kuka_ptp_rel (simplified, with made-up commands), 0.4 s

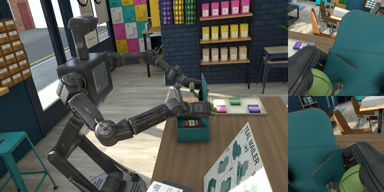R joints 57 32 -49 77 76 -38 37, 656 -75 982, 8 78 -62, 99 1 15, 33, tips 14 24 123, 21 72 125, 4 72 124, -12 72 122, -29 73 109. L joints 80 43 -94 96 22 -29 128, 634 83 979, 32 -74 -59, -94 -30 -13, 16, tips 14 -34 122, 21 -65 125, 4 -66 125, -13 -67 121, -28 -67 109. Torso joints 409. Base. Camera 692 -1099 1523, -28 87 -40, 96 26 -12

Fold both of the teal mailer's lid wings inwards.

R: PTP_REL {A1 1.10, A2 3.24, A3 -2.52, A4 5.89, A5 -11.72, A6 0.15, A7 9.47}
R: GRIP(56.5)
R: SET_thumb({thumb_x 0.8, thumb_y -12.0, thumb_z -1.3})
R: SET_index({index_x 0.4, index_y 2.3, index_z 0.2})
R: SET_middle({middle_x 0.0, middle_y 4.4, middle_z -0.1})
R: SET_ring({ring_x 0.0, ring_y 5.2, ring_z 0.1})
R: SET_little({little_x 0.3, little_y 5.4, little_z 0.0})
L: PTP_REL {A1 -0.08, A2 -0.02, A3 0.03, A4 -0.03, A5 -0.10, A6 0.02, A7 0.04}
L: GRIP(15.6)
